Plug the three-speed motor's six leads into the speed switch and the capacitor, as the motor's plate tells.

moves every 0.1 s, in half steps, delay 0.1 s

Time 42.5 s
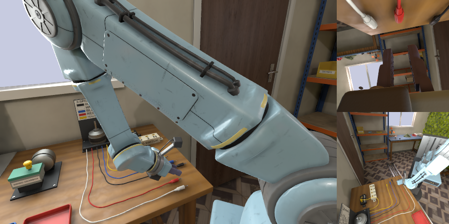C520 R509596365568564535454500589021e467487323

R487540506498510499500
R492536502500508500500
R496530502
R498522499
R500512500
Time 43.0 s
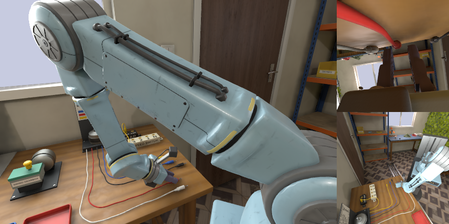C520 R507606366570564530460500592021e463496327

R499504502
hold
R499500502500500500489
R499500502
hold
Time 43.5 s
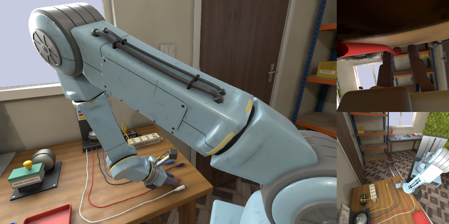C520 R506607366570564530460500592014e463496328

hold
hold
R500500500500500500497
hold
hold
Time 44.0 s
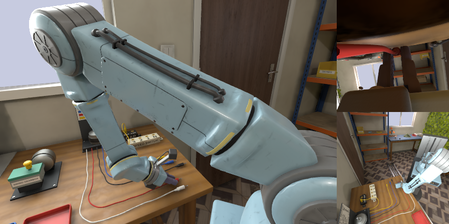C520 R506607366570564530460500592011e463496328

R499478502499500502495
R495454504498502506500
R491436513496506521500
R481428526493508536500
R471430545490512548500
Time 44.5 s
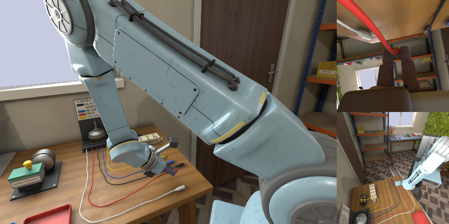C520 R504594369560575526464497593010e477478330

R458438561489514555500
R449450576489516557500e612440548
R443464582490516560500e590468548
R438478586489514562500e579490558
R437486590489514562500e578506571
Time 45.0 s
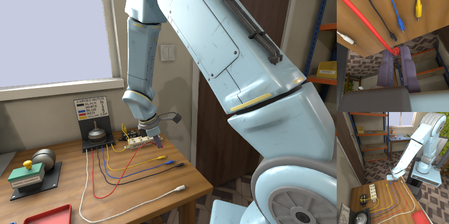C520 R490582389515598512481491598010e505464343

R434496591489516562500e576522582
R432504592489516562500e575538591
R434510588490514560500e577552595
R437514583491514558500e587568598
R440522575490514556500e589584598
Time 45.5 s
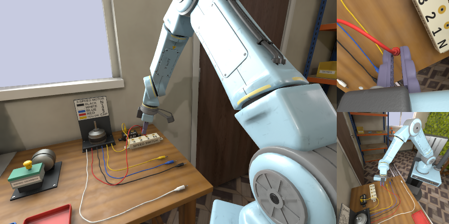C520 R473583413463593505498494600010e525476367

R443528570491514554500
R450532559495512542500
R463534543495508526500
R469534525496504514500
R480534513
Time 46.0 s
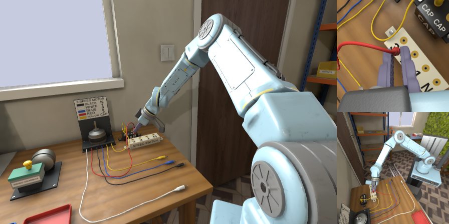C520 R461591427436577505508500600010e538497384

R488522504
R496510500
hold
hold
hold
hold
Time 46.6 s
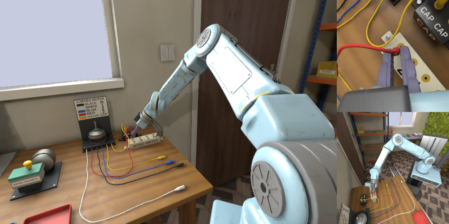C520 R460593428436577505508500600010e537500385

R496500502
R494500506
R494500506
R495502504
R498502503
R498504503
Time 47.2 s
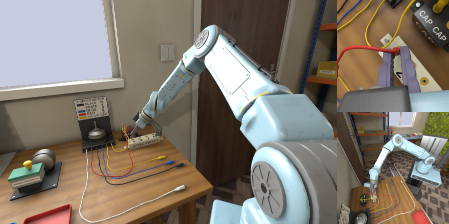C520 R459594429436577505508501600010e536501386

R499508502
R500510500
R500510500
R500510500
R498512499
